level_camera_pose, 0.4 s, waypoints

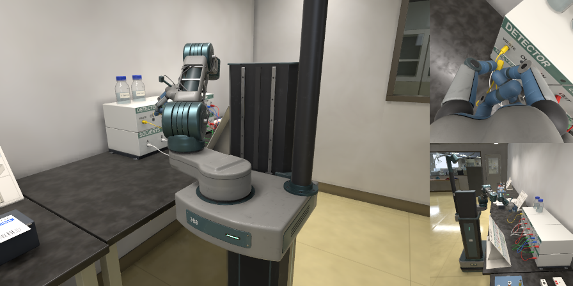R -256 221 1246, -68 72 14, 45 26 86, 0, tips 0 -25 160, 7 0 150, 0 -12 139, 23 0 98. Base. Camera 1250, -1 29 96, 100 2 0
R436555562432572514545526586000t500500500i500500500m500500500r500500500 B500500500

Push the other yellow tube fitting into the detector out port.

R435565576434572521554526580000t500528485i485500488m500506505
